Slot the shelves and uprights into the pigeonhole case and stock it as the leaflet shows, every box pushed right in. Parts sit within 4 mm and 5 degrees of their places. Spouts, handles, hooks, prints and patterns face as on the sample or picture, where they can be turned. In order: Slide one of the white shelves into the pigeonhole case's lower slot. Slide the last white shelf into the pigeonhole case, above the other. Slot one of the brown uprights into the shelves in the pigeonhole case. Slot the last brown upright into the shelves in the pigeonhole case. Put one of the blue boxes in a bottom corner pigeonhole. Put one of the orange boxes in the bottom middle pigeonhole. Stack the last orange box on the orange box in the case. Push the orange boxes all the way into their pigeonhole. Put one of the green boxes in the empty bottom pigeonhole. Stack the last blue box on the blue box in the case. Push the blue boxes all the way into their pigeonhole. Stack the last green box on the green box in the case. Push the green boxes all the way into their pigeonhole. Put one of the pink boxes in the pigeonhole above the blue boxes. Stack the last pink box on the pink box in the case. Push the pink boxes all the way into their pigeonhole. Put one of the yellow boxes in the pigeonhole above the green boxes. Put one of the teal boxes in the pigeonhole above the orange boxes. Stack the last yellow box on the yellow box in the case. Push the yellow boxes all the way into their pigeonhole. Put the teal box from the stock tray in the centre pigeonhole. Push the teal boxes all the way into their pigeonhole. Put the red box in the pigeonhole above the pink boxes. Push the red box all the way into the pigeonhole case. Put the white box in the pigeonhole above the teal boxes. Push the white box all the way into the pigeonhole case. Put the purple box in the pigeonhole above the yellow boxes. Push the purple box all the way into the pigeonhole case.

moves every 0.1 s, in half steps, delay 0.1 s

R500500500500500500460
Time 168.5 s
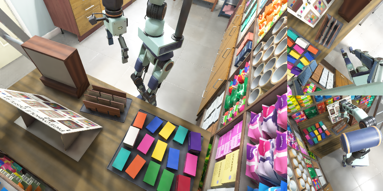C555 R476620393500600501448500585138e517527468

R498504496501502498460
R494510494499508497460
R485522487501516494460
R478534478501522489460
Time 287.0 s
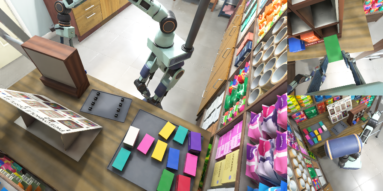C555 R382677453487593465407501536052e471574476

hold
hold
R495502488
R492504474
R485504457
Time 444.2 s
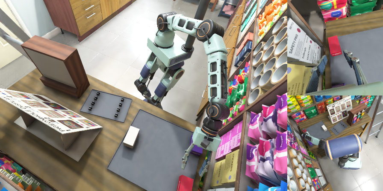C555 R566682277477576439406500535067e580592400

R485544466
R487544467
R487538470
R493524480
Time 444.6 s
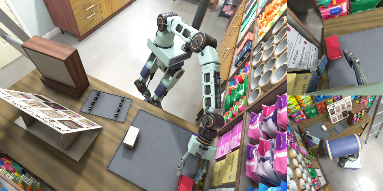C555 R562691270477577440406500535067e575604394

R497512489
hold
hold
R500500500500500500483
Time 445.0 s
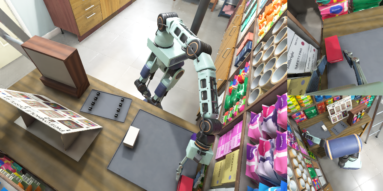C555 R561694267477577440406500535067e573610392

hold
hold
hold
hold
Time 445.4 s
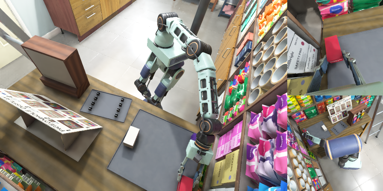C555 R561694267477577440406500535052e573610392

hold
R500484500500500500497
R499464502
R495434509501498498500
R485418522505496496500
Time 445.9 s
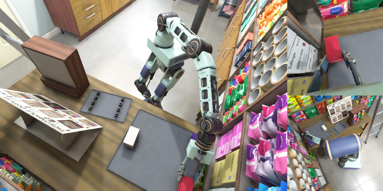C555 R561691267477577440406500535052e573607393

R464428546510492490500
R447452573514490487500
R439466587515488486500
R439470590515488486500
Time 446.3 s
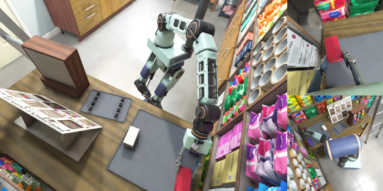C555 R554677277485581444405504531052e565585398

R440472588516488488500
R439474590515490490500
R439476590513492489500
R437476590513492489500
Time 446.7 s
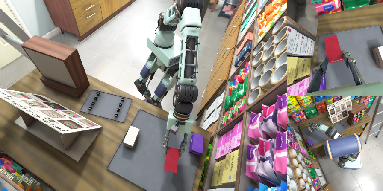C555 R542670296498587451403510523052e548566408

R434478591512492491500e435452553
R438478589509492492500e444458553
R437480590509492492500e448462555
R434480591509494492500
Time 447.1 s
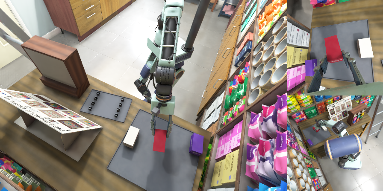C555 R529665316507591458403515518052e534555420

R435480590508496493500
R438480589507496495500
R438480589506496497500
R435482590506498497500
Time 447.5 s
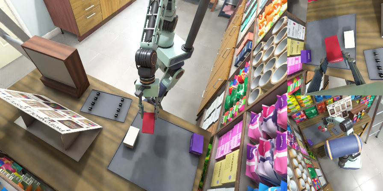C555 R515660335513592463403520515052e525548433

R436482588505498496500
R433482589
R433480589
R435480590
